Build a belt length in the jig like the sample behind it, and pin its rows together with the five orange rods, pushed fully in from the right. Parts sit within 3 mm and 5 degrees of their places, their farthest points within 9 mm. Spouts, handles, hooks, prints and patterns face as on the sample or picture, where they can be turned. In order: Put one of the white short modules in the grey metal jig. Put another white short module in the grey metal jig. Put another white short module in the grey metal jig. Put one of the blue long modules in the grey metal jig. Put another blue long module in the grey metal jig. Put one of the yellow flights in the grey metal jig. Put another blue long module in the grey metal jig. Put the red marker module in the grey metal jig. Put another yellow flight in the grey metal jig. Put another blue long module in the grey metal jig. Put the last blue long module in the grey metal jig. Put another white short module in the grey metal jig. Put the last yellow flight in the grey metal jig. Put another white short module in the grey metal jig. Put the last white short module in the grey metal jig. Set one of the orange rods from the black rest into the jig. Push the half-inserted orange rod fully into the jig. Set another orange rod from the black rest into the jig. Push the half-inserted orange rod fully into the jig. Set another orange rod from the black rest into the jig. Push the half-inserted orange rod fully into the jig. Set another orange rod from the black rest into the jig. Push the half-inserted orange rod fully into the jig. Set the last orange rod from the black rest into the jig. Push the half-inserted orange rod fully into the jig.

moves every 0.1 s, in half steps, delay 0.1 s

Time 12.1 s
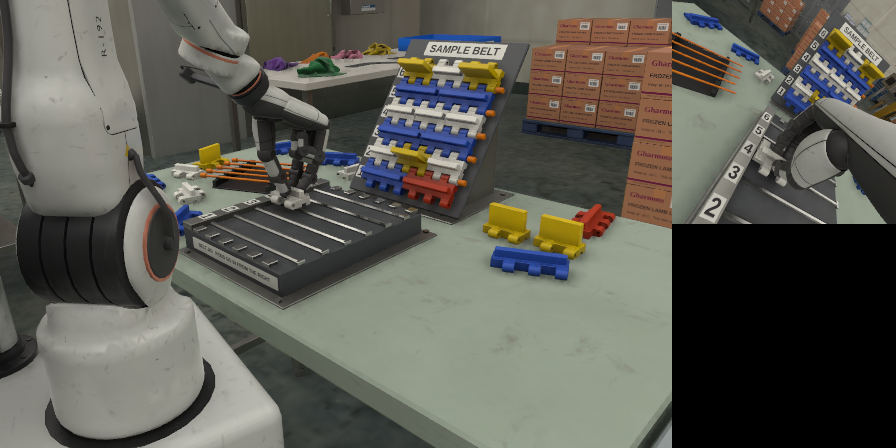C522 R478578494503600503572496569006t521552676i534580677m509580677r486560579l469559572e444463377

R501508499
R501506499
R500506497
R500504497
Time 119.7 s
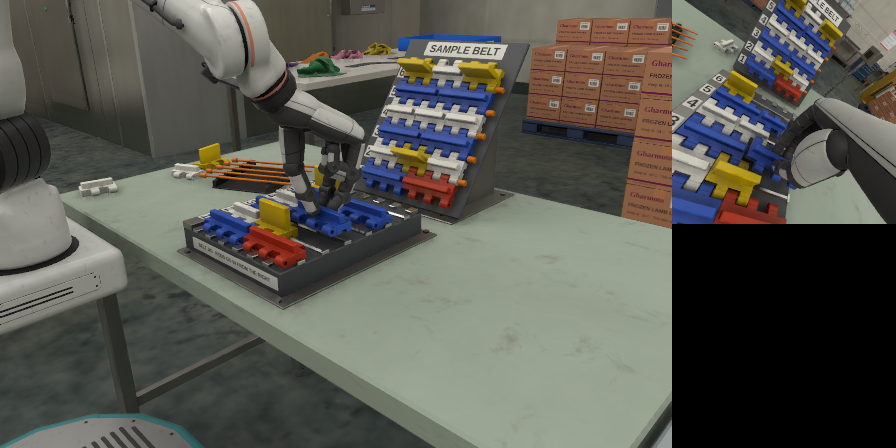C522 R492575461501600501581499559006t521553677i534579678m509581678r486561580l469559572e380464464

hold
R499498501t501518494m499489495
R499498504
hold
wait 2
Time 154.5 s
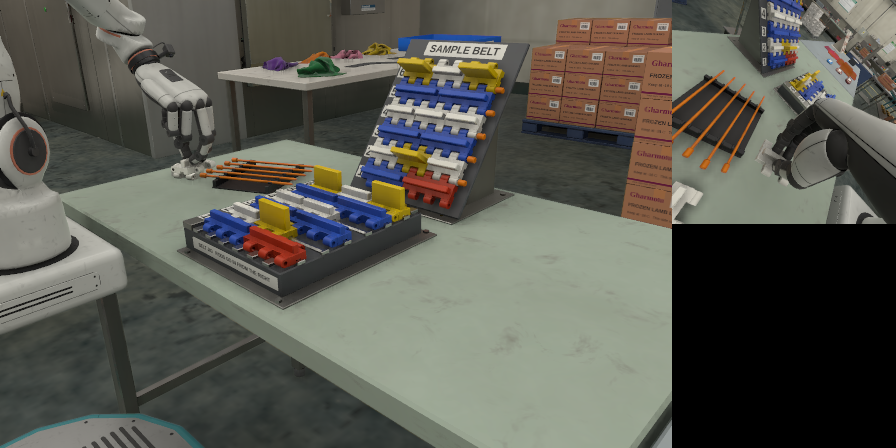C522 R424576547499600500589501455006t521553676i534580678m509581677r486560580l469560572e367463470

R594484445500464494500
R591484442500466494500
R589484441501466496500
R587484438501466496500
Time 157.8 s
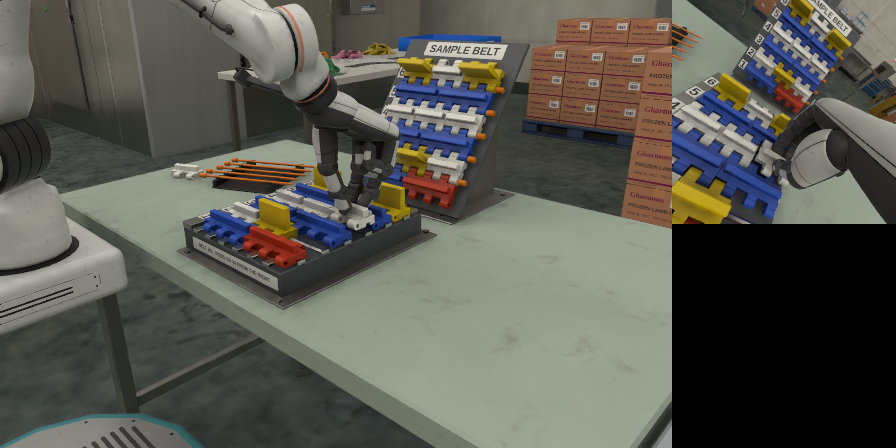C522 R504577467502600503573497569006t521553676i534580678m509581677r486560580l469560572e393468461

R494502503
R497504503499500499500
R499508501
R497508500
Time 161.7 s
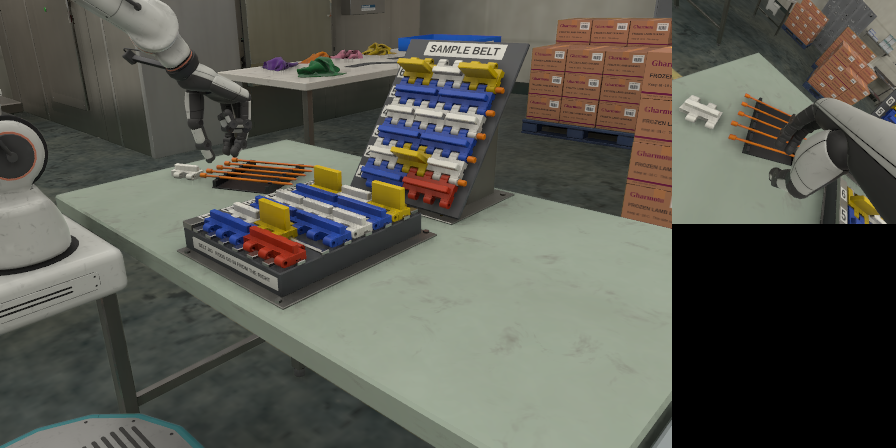C522 R434575552502600500563499578036t521538676i534595678m508595678r486557594l469556584e353465455

R429508587503496503500
R431510586503496503500
R430514585502496504500
R435520579500496503500
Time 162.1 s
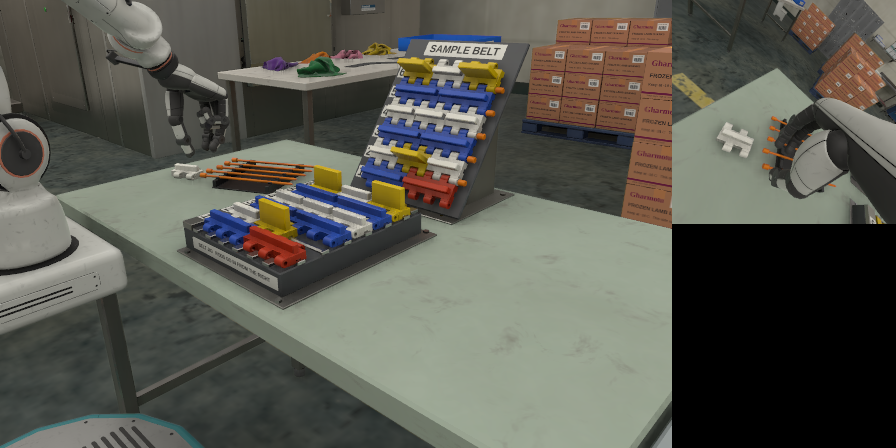C522 R417577573501600500560500580036t521538676i534595678m508595678r486557594l470556584e363464461

R442528572
R458536551
R476538529
R492524512
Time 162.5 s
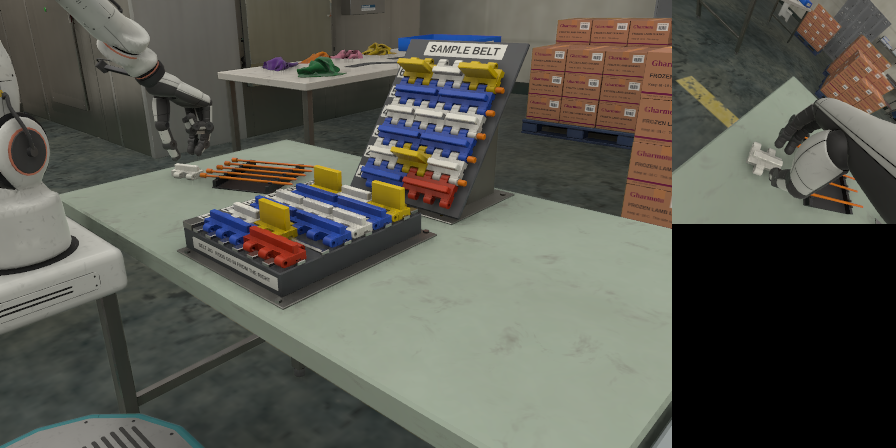C522 R407585585501600499559500581036t521538676i534595678m508595678r486557594l470556584e368463472

hold
hold
hold
hold
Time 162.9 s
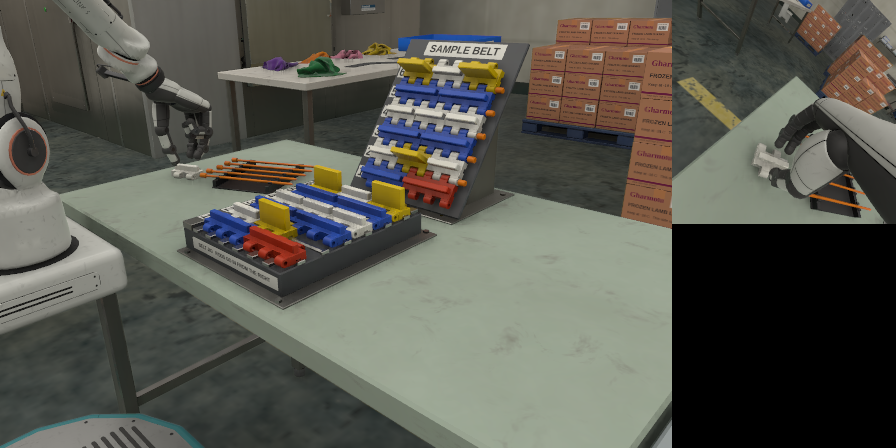C522 R407586585500600500559500581036t521538676i534595678m508595678r486557594l470556584e368463473

hold
R503500497
R506500497
hold
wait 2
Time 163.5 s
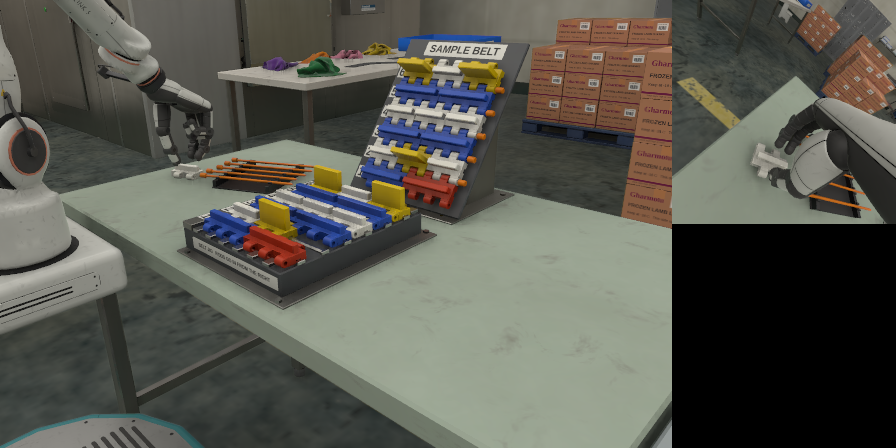C522 R407586585500600500559500581036t521538676i534595678m508595678r486557594l470556584e368463473

R499506501503500500500t501504500i500495500m500495500
R497512503
R497516500t500504500i500495500m500495500
R499516499t500504500i500495500m500495500
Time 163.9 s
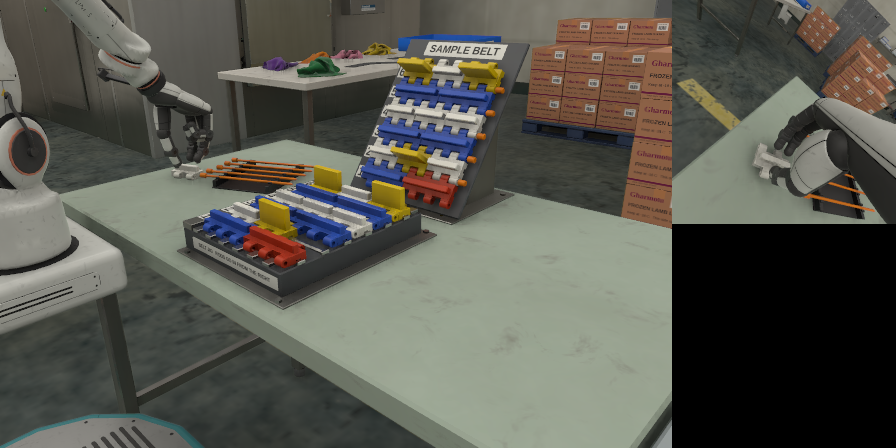C522 R407588586500600501559499581028t521541676i534590678m508591678r486557594l470556584e368463474

R500510497i500495500m500495500
R501504499t500503500i500495500m501495500
R501502499t500504500i500495500m501495500
R500504500i500495500m500495500
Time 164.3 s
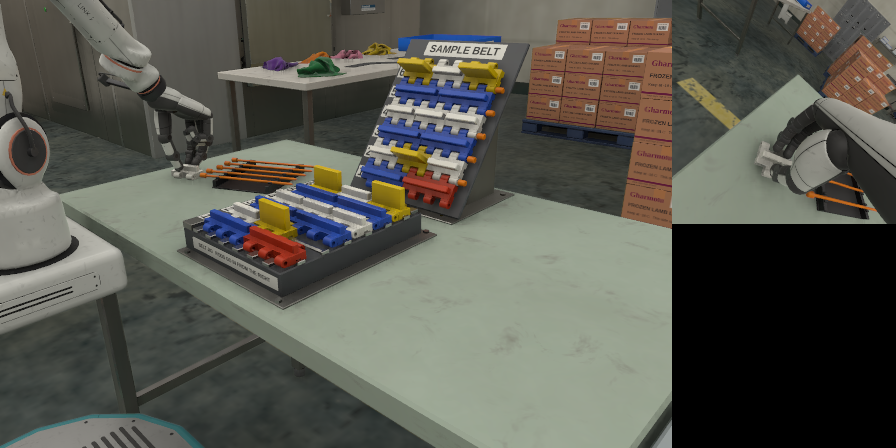C522 R407590586500600501559499581018t521545676i534585678m509585678r486557594l470556584e369464476

Rt500504500i500495500m500495500
Rt500504500i500494500m500495500
Rt500501500i500494500m500500499
Rt500499500i500494500m500501500
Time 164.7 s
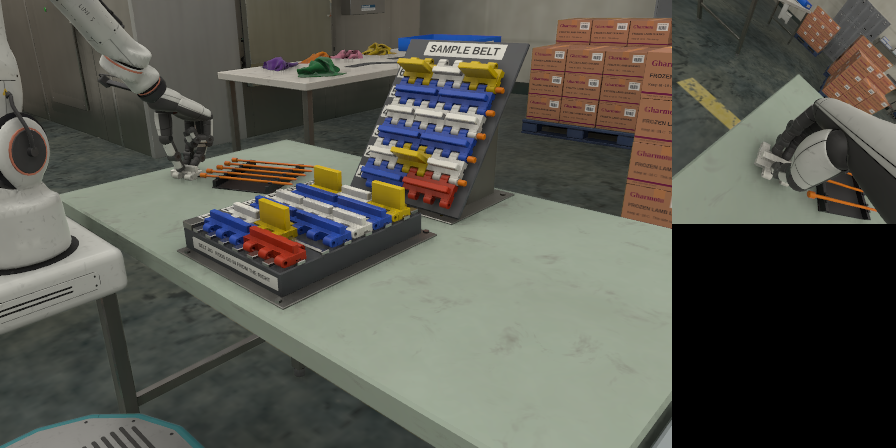C522 R407591586500600501559499581009t521548677i534578678m509580678r486557594l470556584e369464477

Rt500507498i499498498m499496498r500500499l501500499
Rt501515495i498496497m499492497r500500496l501500496
Rt502521493i498494496m499490496
Rt502519494i498492497r500500496l501501496
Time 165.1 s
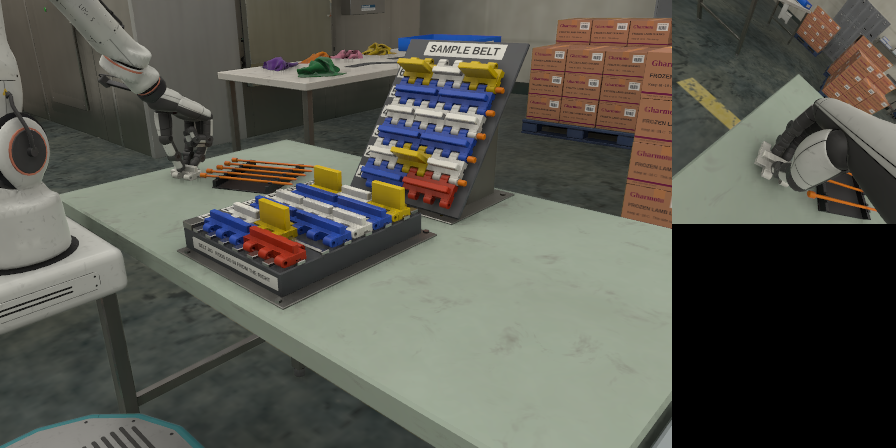C522 R407591586500600501559499581007t522550676i534577678m509579677r486557590l470556581e369464477

R500496497t502517495i498491497r500500496l501501496
R500490497r500500496
R501480496t501517495r500501496l500501497
R511462485r499501496l500501497
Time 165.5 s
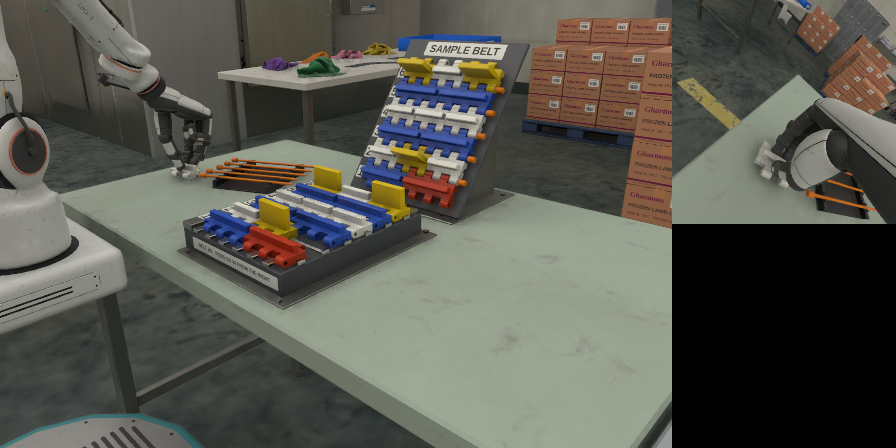C522 R407590586500600501559499581006t522551676i534577678m509579678r486557586l470557578e369464476

R524448471
R542448449500502500500r499501496l500501497
R555454428500504500500
R563466417500504500500
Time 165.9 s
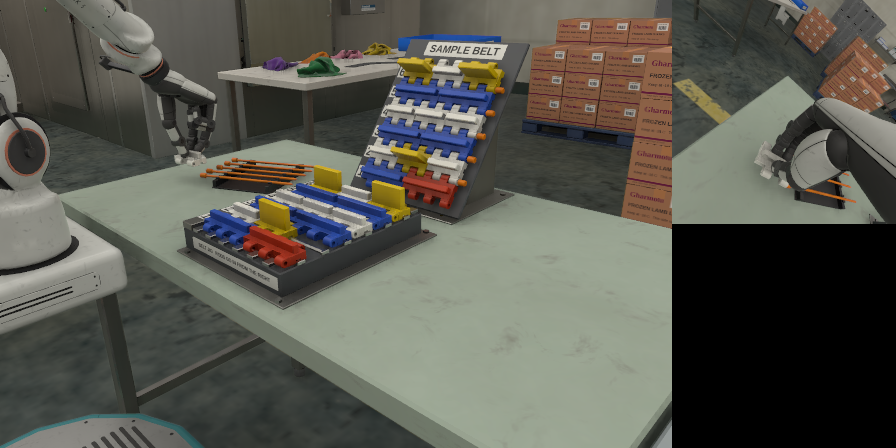C522 R415578575501600502560498580006t522551676i534577678m509579678r486558581l469559574e364464462

R567476415499506499500r500502498l500501499
R567482415497506500500
R566484417497506500500
R569484414497508500500r500502499
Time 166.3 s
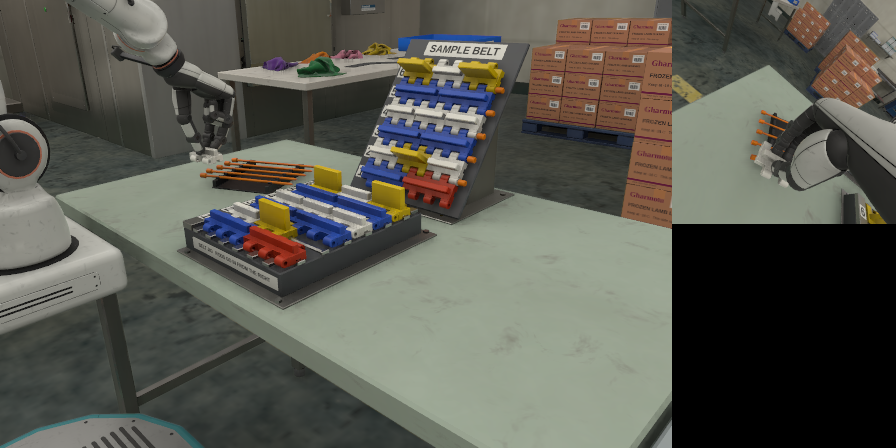C522 R428574559500600502563498578006t522551676i534577678m509579678r486560580l469560573e357465455

R569484414499508499500
R570484412499506499500
R567486412496506499500
R564486412496506499500
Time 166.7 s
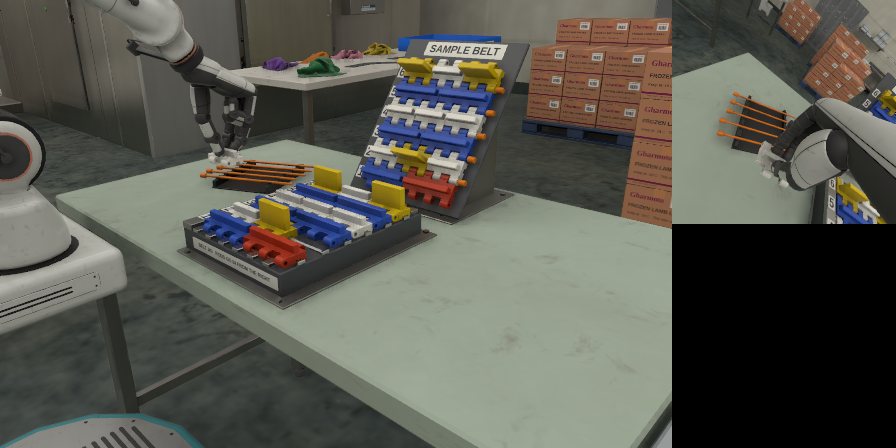C522 R444570538500600502567498574006t522551676i534577678m509579678r486561579l469560572e347466455

R564484410496508499500
R560484408497508500500
R557486406497506500500
R555488404496506499500t500517494
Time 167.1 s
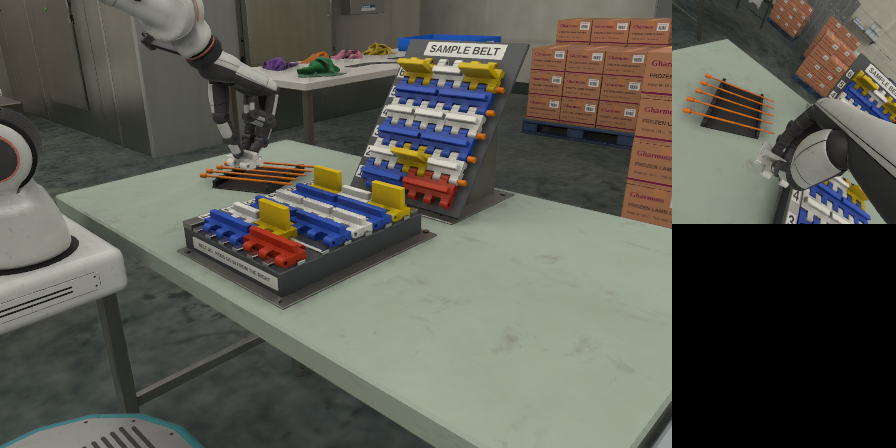C522 R457566518501600503570498571006t522551676i534577678m509579678r486561579l469560572e345466462

R553488404496508499500
R550488402497508500500
R550486402497508500500
R548486400496506502500
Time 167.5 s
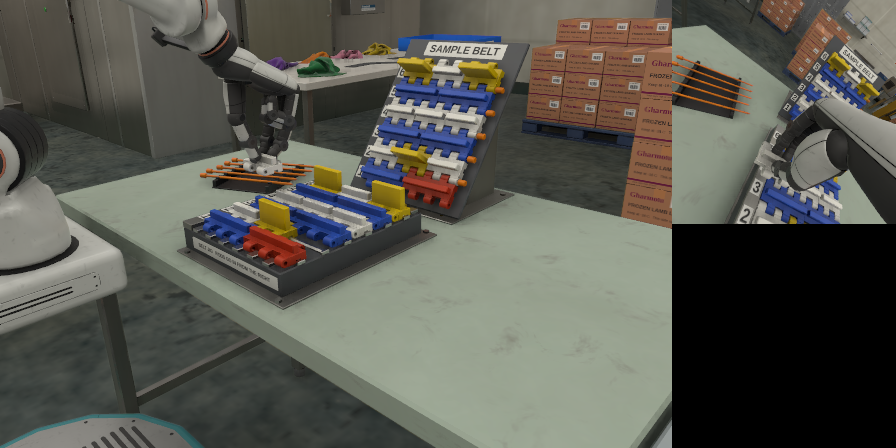C522 R468563497502600502574497567006t521551676i534577678m509579678r486561579l469560572e349465468

R545486400496506502500
R544488399497508500500
R544488402497508500500
R547488399496508502500
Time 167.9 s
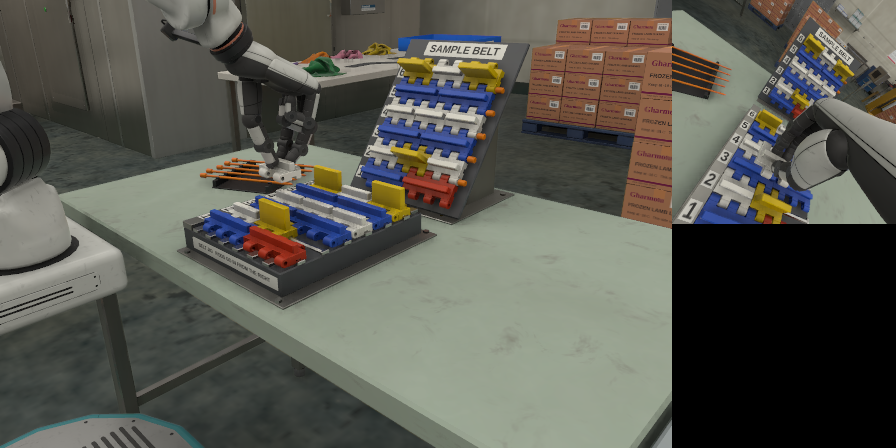C522 R477560479502600502577497564006t521551676i534577678m509579678r486561579l469560572e356464470

R545494400496506502500
R541512405499506501500
R537530412499506501500
R524554438497504500500
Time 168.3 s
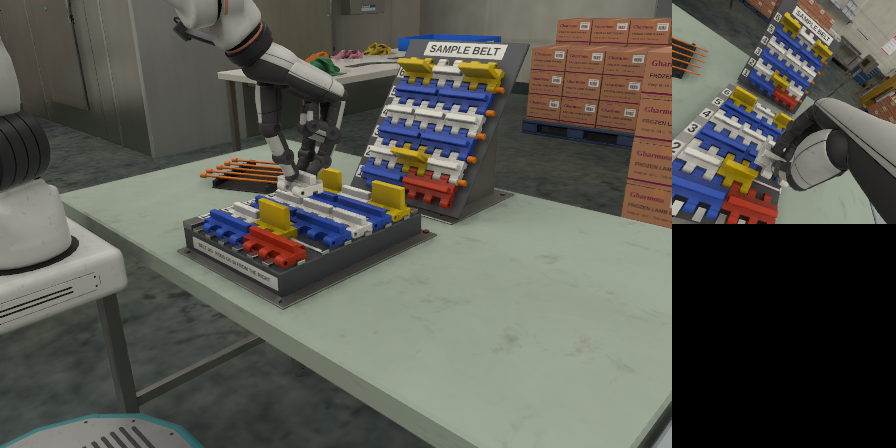C522 R486561457501600502580498561006t521551676i534577678m509579678r486561579l469560572e369463467

R510570468t499516495
R500564492
R496546504
R496524507
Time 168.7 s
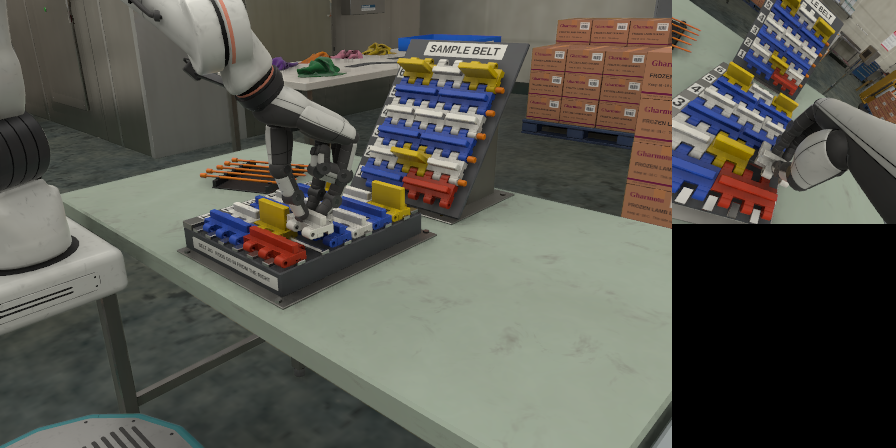C522 R489574451501600501580499560006t521551676i534577678m509579678r486561579l469560572e379464463

hold
hold
hold
hold
hold
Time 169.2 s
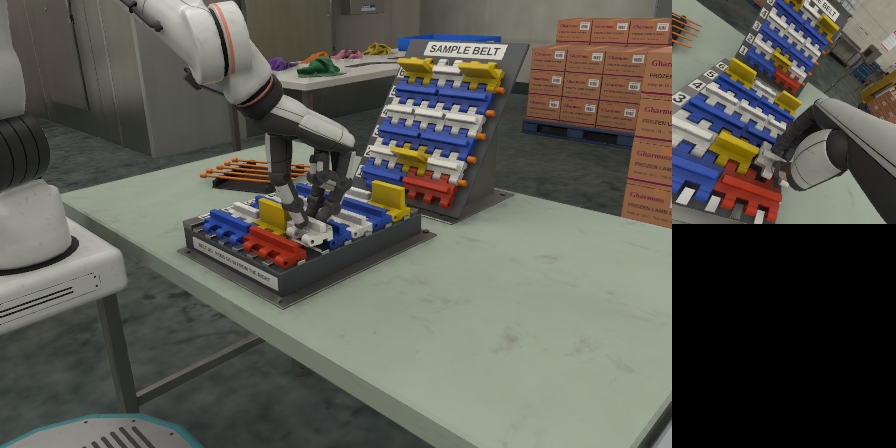C522 R488576451501600500580499560006t521551676i534577678m509579678r486561579l469560572e380464462

hold
R496498502
hold
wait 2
R497500500500498497500
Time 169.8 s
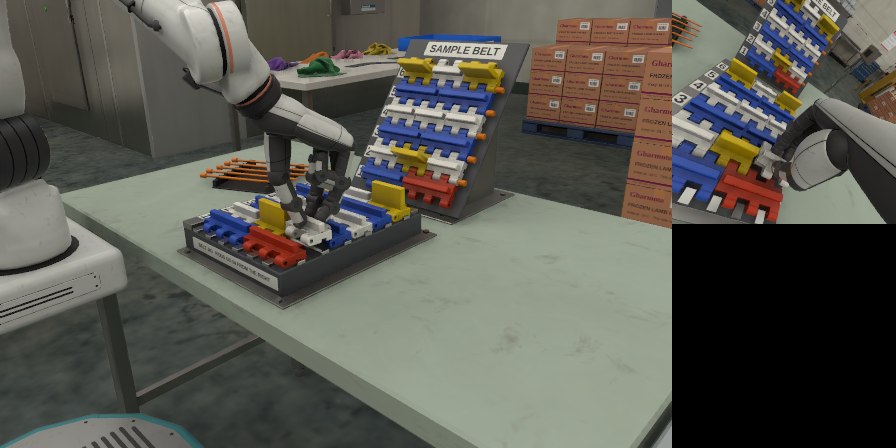C522 R488576451501600500580499560006t521551676i534577678m509579678r486561579l469560572e379464463

R493502502500494494500
R490504502500492494500
R492506500
R496508499500498500500
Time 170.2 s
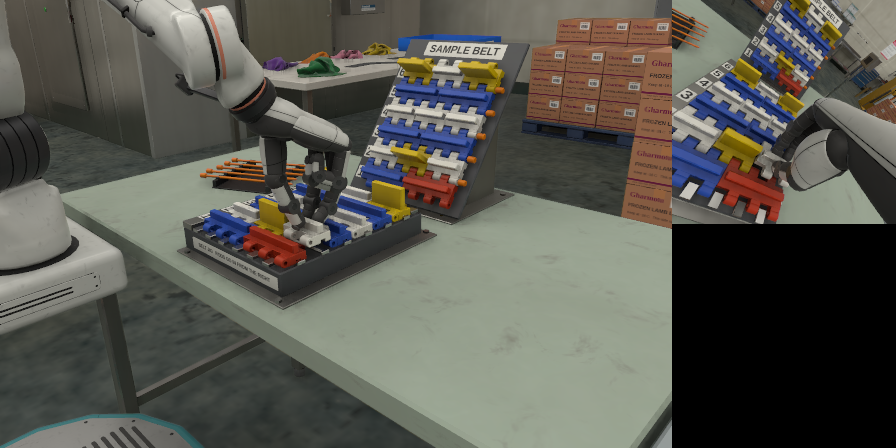C522 R487577452504600500578496563006t521551676i534577678m509579678r486561579l469560572e379464463

R497510500
R499510501
R499508501
R499508501
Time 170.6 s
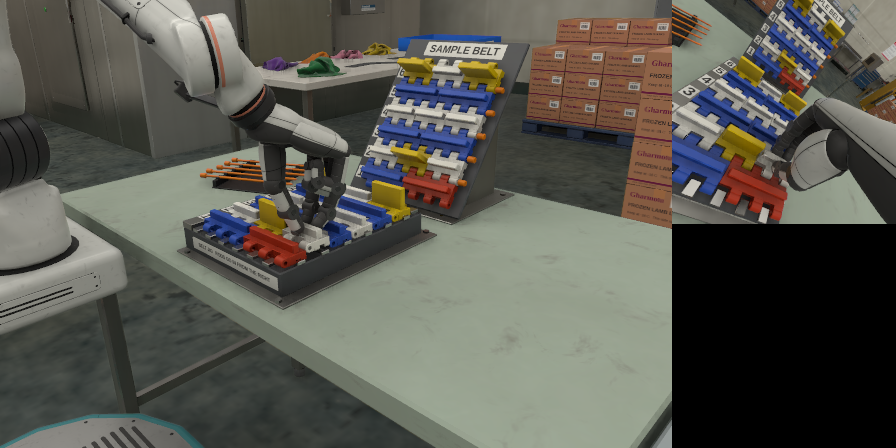C522 R487579452504600500577497563006t521551676i534577678m509579678r486561579l469560572e379464462

R499508501
R499508501
hold
hold
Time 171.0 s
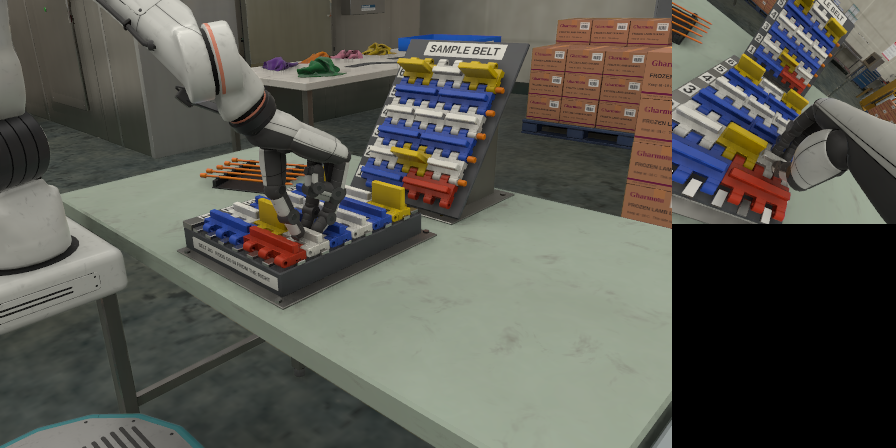C522 R487580452504600500577497563007t521550676i534577678m509579678r486561579l469560572e380465462

R500500500t500511497i499495498m500494497
Rt500503499i500499499m500499499
R500498500t500499500i500501500m500501500
R499494501t500499500i500501500m500501500
R499486501t500498500i500502500m500502500
R499476501t500498500i500503500m500502500
R497456506t500495500i500508500m500506500r500499502l500499502
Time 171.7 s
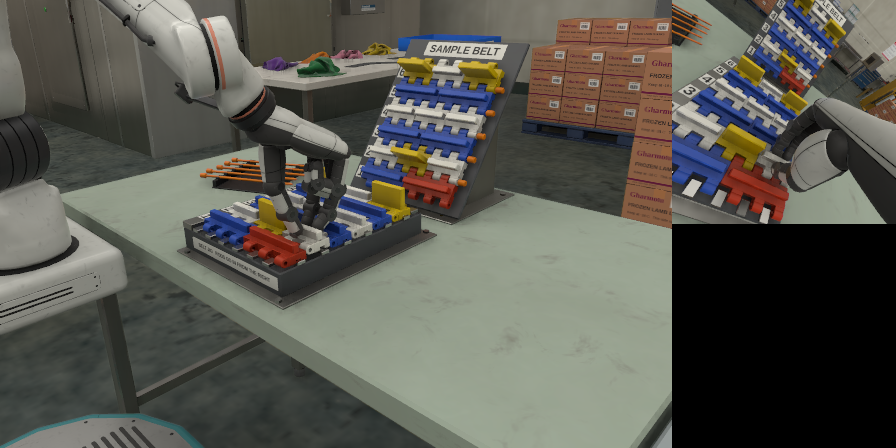C522 R487578452504600500577497563012t521548676i534580678m509582678r486561579l469560572e379464463

R496438513500504500500t500496500m500506500r500495505l501497507
R490434532500516500500t500499500r500499507l500498505
R482442552501528501500i500502500r500499505l502497505
R480462557499534501500r499502506l501498504
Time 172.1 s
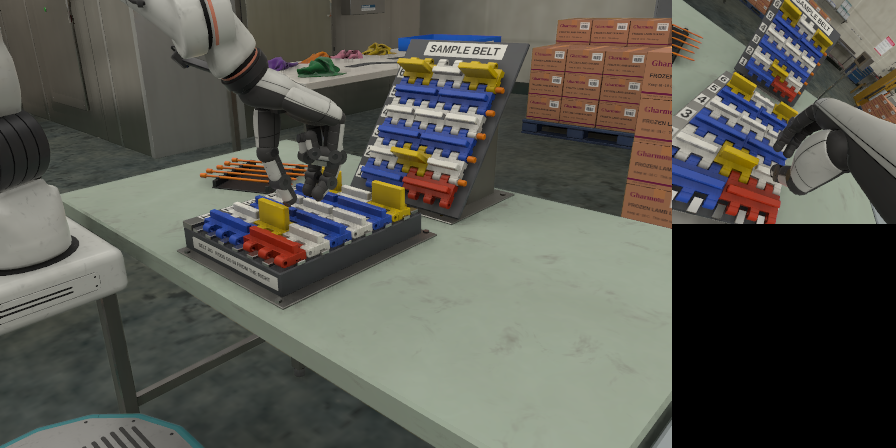C522 R485566457504600500582497557021t521544676i534587678m509587678r486558585l469557578e371463466

R481482553499536501500l501498504
R482498549500536500500r500501504
R483502545500534500500r500500503l501500502
R485504543500530500500r500499502l501501502
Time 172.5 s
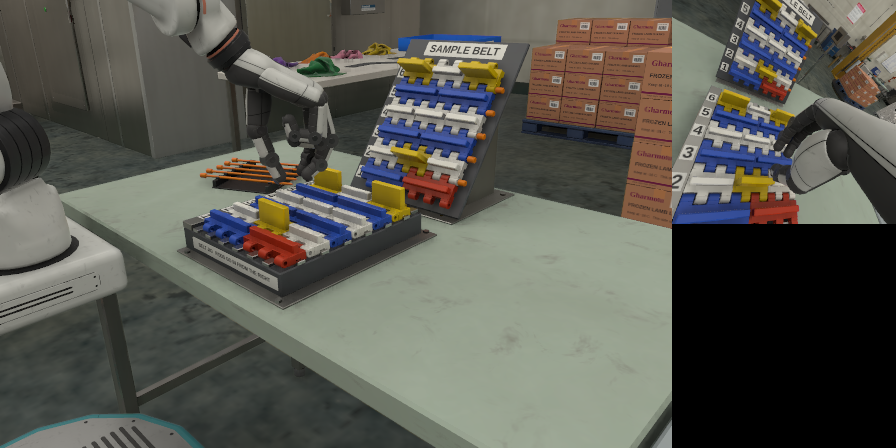C522 R481563468503600499595498532021t521545676i534587678m509588678r486559591l470555582e355464470

R487504537500526500500
R489506533501526501500r500499501
R490506534501526501500r500499501
R487506535500524500500r500499501
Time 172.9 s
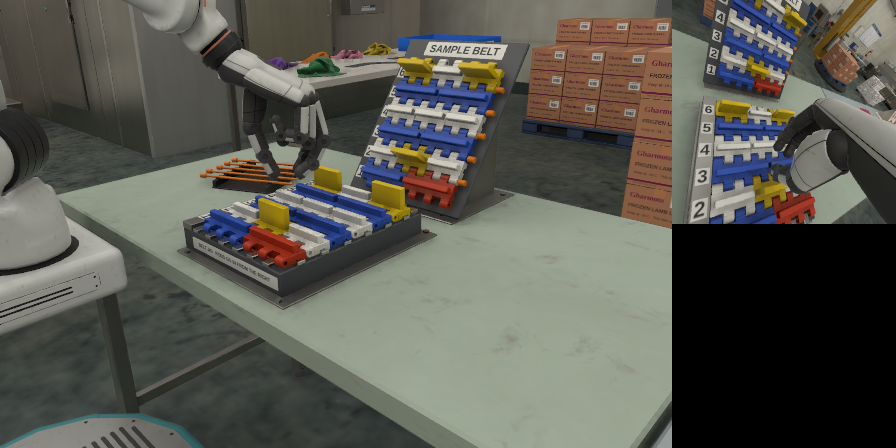C522 R478564477502600498600498510021t521545676i534587678m509588678r486558593l470556584e347465468

R487504535500524500500r500499501
R487506535500526500500
R489506536500528500500
R487506537501528501500
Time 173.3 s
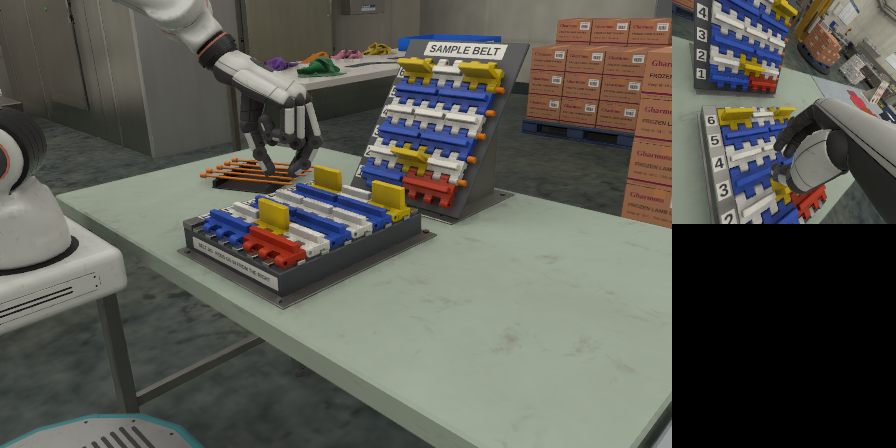C522 R475565484502600498600498493021t521545676i534587678m509588678r486557594l470556584e346466465

R486508542501532501500
R483510545500536500500
R484508547500538500500
R484508547500536500500
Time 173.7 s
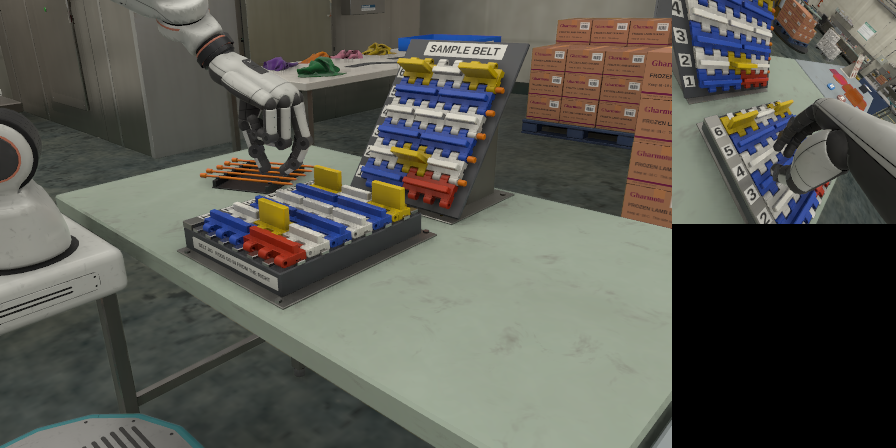C522 R472567493502600498595498468021t521545676i534587678m509588678r486557594l470556584e349465461

R481510548501536501500
R481512548500536503500
R481512548500536503500
R481512548500536503500
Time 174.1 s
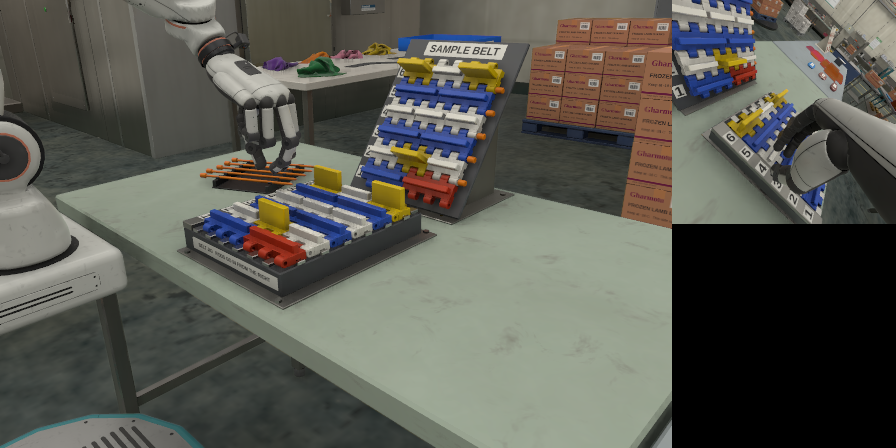C522 R467569505502600498580497440021t521545676i534587678m509588678r486557594l470556584e362463465

R479512546503538503500
R479512546503536503500
R479512546502536504500
R478512548502538504500
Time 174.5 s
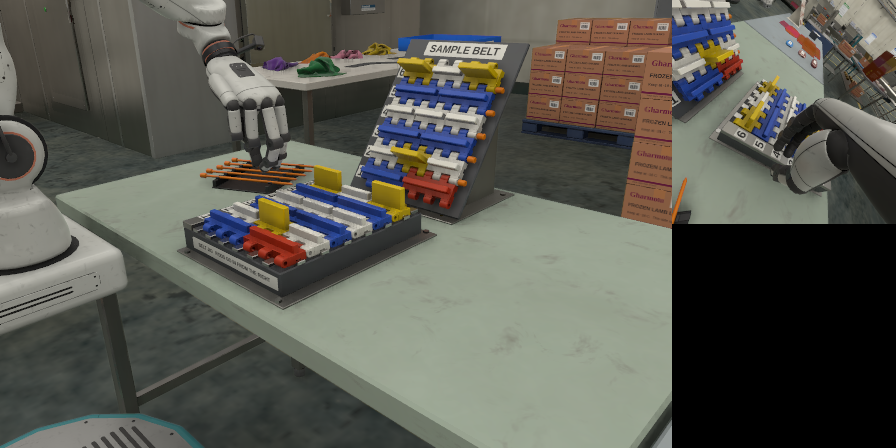C522 R463571514502600498563497422021t521545676i534587678m509588678r486557594l470556584e370463472

R476512546502538504500
R478512545503536503500
R478512545503536503500
R476512546503536503500
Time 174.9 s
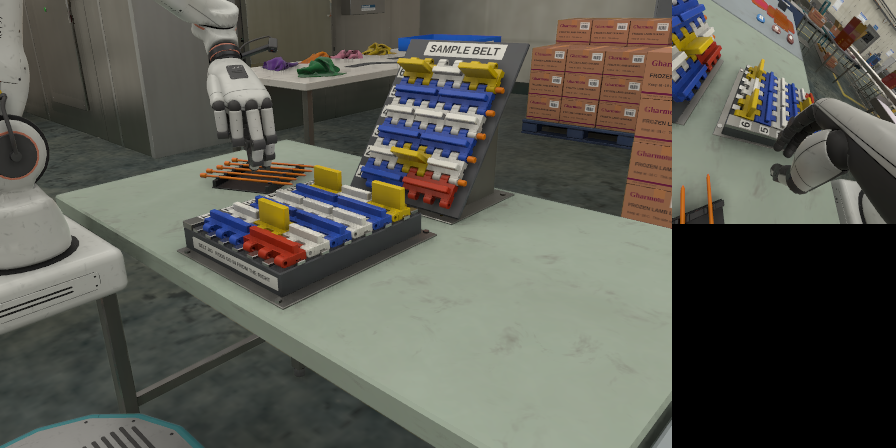C522 R458574526501600499535498406021t521545676i534587678m509588678r486557594l470556584e381466485

R476510546501538501500
R476510543500536503500
R475512545503536503500
R475512545503538503500
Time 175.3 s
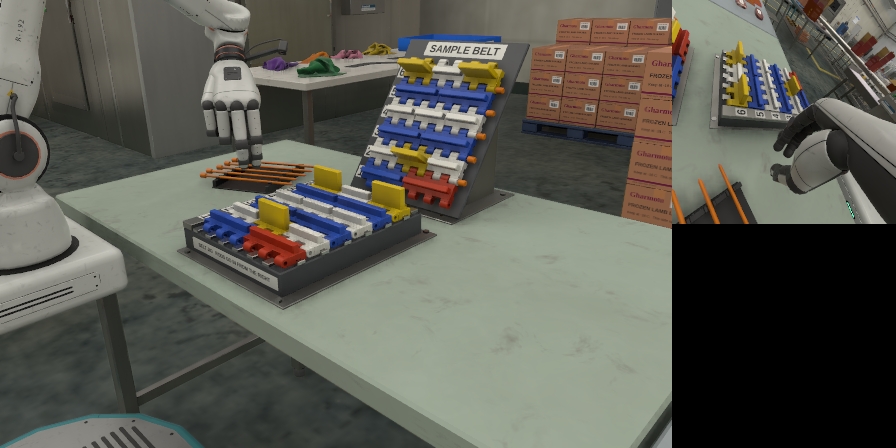C522 R453576537501600498507498400021t521545676i534587678m509588678r486557594l470556584e387470496

R476510543503536503500
R476510543503536503500
R476510543503536503500
R474514549504536501500
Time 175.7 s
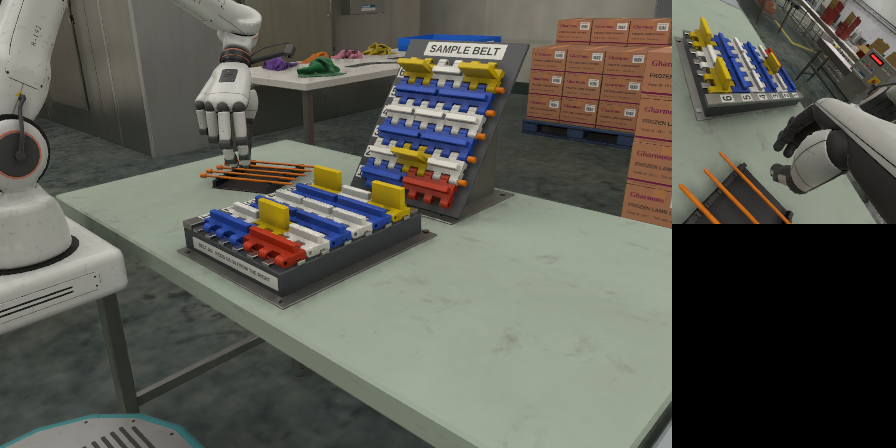C522 R448578545501600498483499402021t521545676i534587678m509588678r486557594l470556584e391474502

R467520559504534501500
R464526562504526501500
R474532549503514503500
R486530528
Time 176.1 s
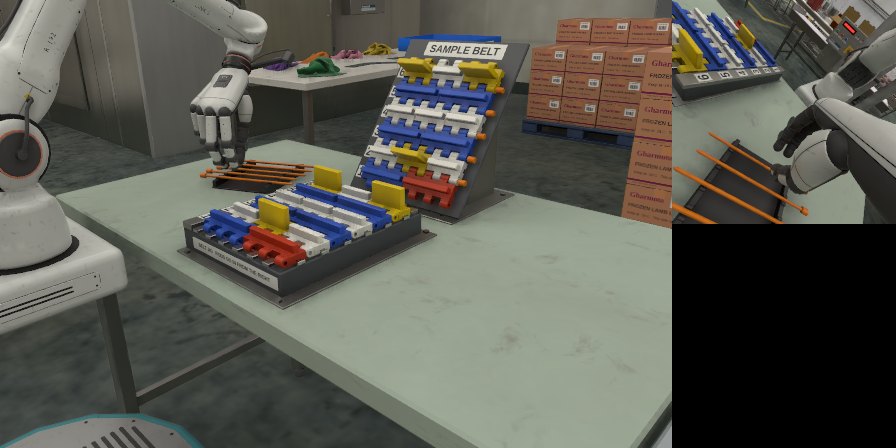C522 R441584559501600498461499408021t521545676i534587678m509588678r486557594l470556584e396481513

R492518512
hold
R500498497503500500500
hold
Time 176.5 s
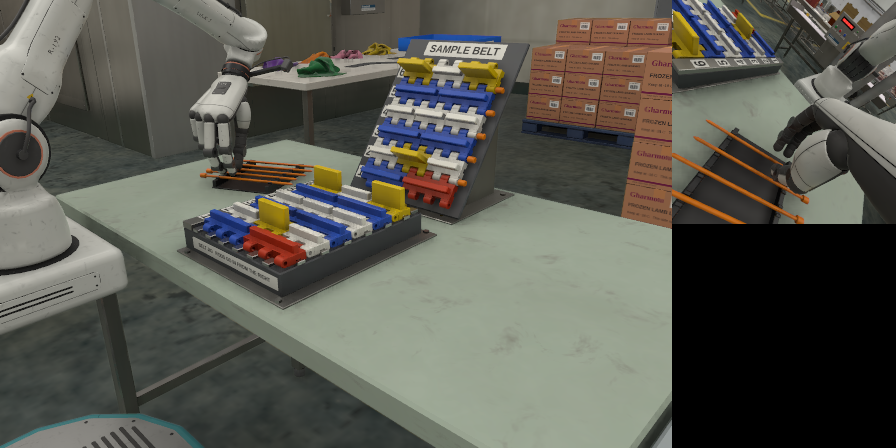C522 R440586561500600499461500408021t521545676i534587678m509588678r486557594l470556584e396482514

hold
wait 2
R501498496
hold
R501498496
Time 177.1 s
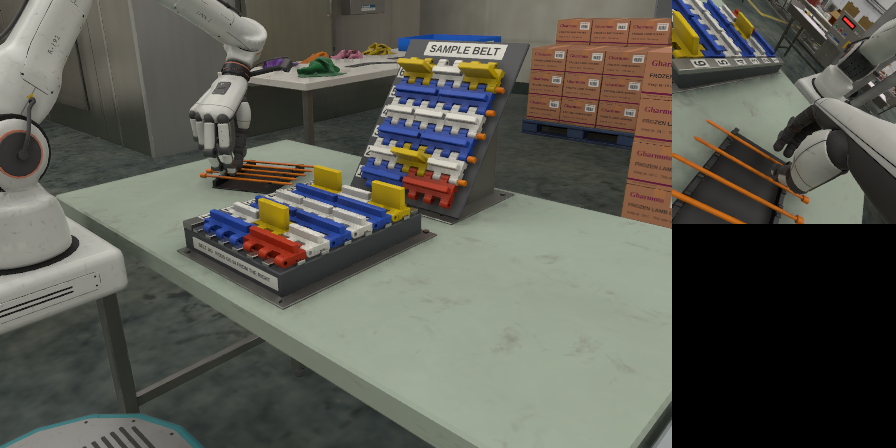C522 R440586561500600500461500408021t521545676i534587678m509588678r486557594l470556584e396482514

hold
hold
R496518499m500499500
R490536499501500501500t500504500i500496500m500495500
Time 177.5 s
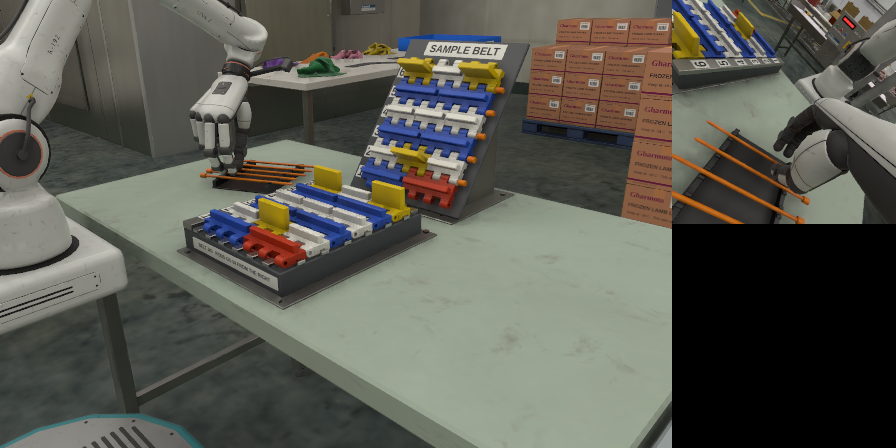C522 R440588561500600500461500408021t521545676i534587678m509588678r486557594l470556584e396482514

R493528499
R497510497t500504500i500496500m500495500
Rt500504500i500495500m500495500
Rt500504500m500495500
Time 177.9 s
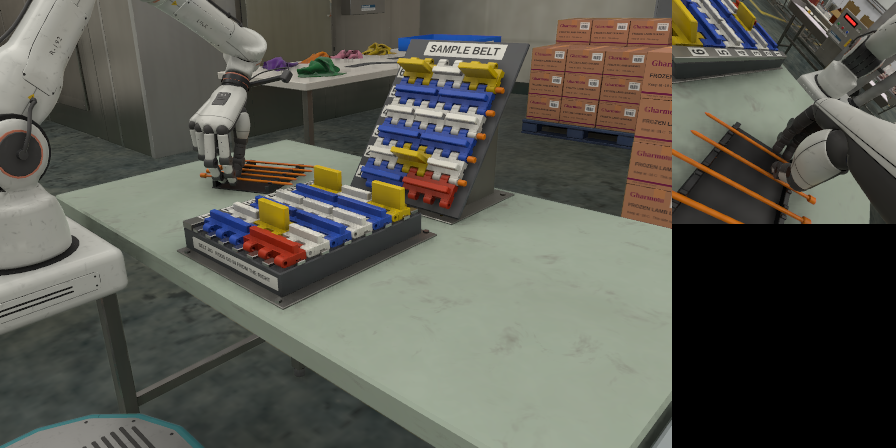C522 R439592561500600500461500408011t521550676i534582678m509581678r486557594l470556584e397483515

Rt500504500i500495500m500495500
Rt500504500i500495500m500495500
Rt500504500i500495500m500495500
Rt500501500i500499500m500499500
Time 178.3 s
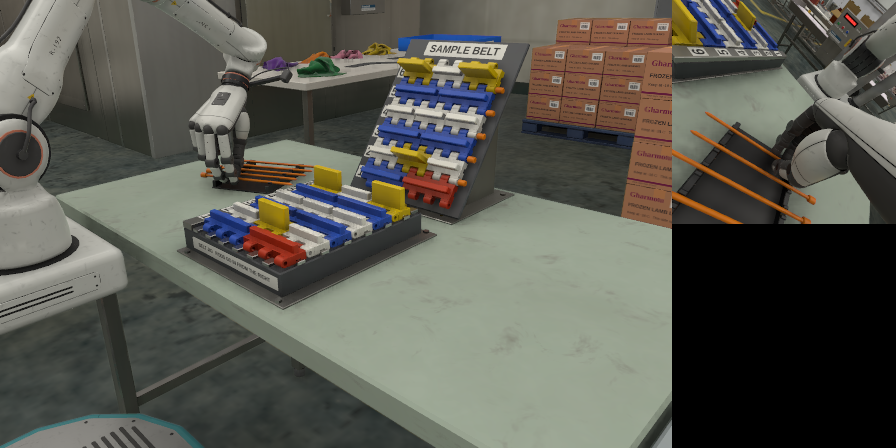C522 R439592561500600500461500408003t521553677i534577678m509577679r486557594l470556584e397483515

Rt501509497i499497498m500496497r500500498l500500499
Rt502517494i498493497m499492495r500500496l500500496
Rt503522491i497490496m499489494r500500496l501500496
Rt502521492r500500496l501501496
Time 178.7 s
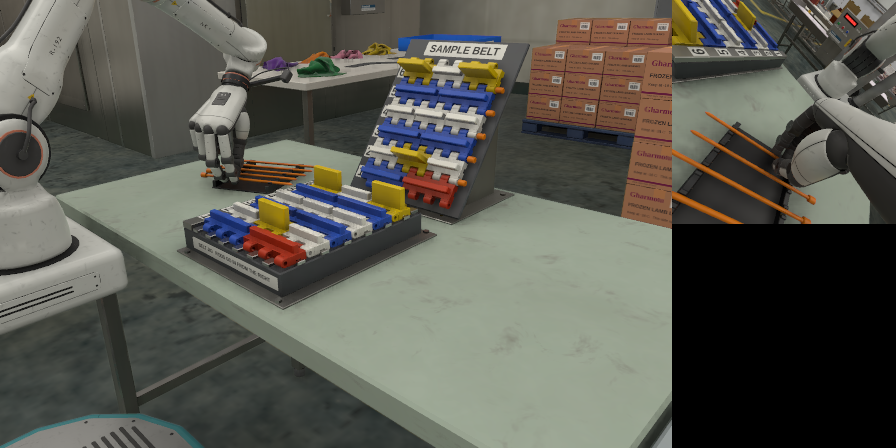C522 R439592561500600500461500408000t521555676i534576678m509576678r486557590l470556581e397483515

Ri497490496m499489494r500500496l501501496
R500492497r500501496
R500480497r500501496l500501497
R504456493500498500500r500501496l500501497
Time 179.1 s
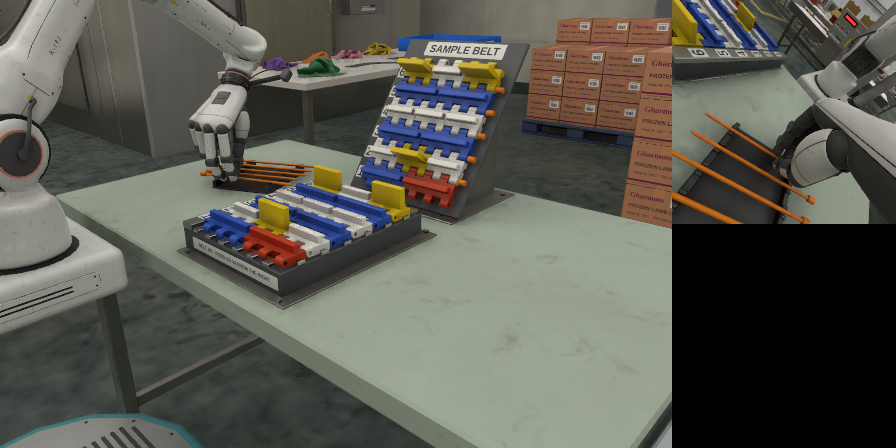C522 R439590561500600501461500408000t521555676i533576678m508576677r486558586l470557577e396482514

R514434485500496500500
R530424468500490500500m500489495r500501496l500501497
R545428451500480500500
R553444443500472500500
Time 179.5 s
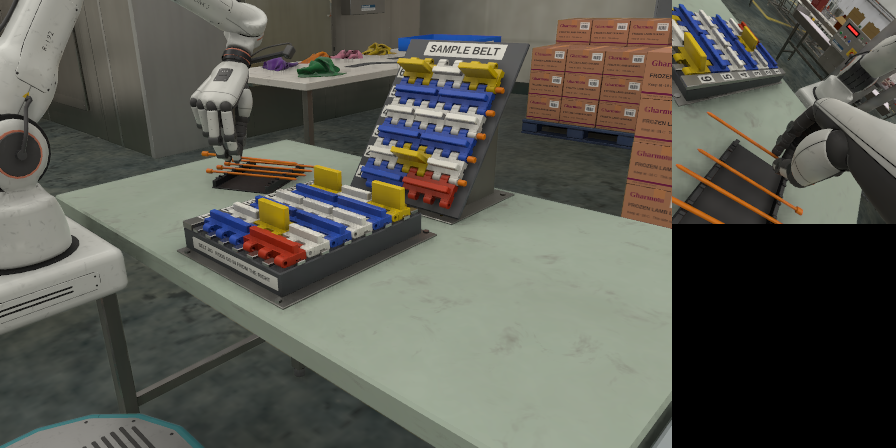C522 R445575555500600501469501405000t521555676i533576678m510576678r486559581l469558573e394477507

R555464440497466500500r499502498l500501499
R555478440496462499500
R554484441499462499500
R554486441499462499500
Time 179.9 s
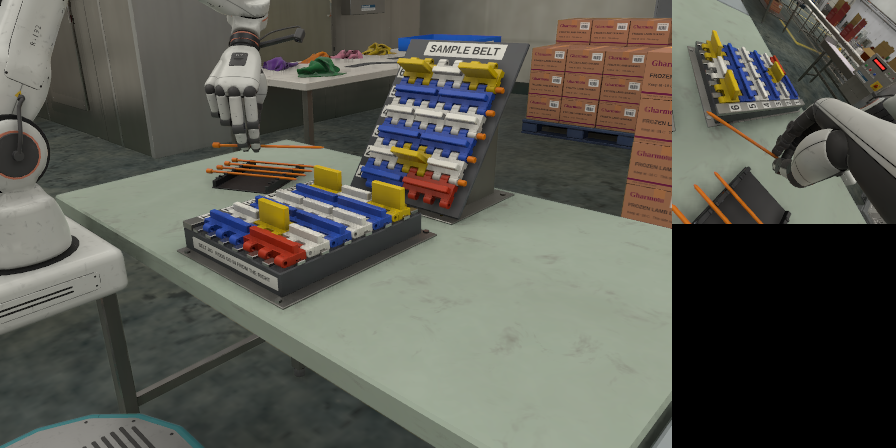C522 R457569542499600501496501400000t521555676i533576678m510576678r486560580l469560572e391472499

R553488440499462499500
R554490438497462497500
R554490441498462496500
R554490441500462497500
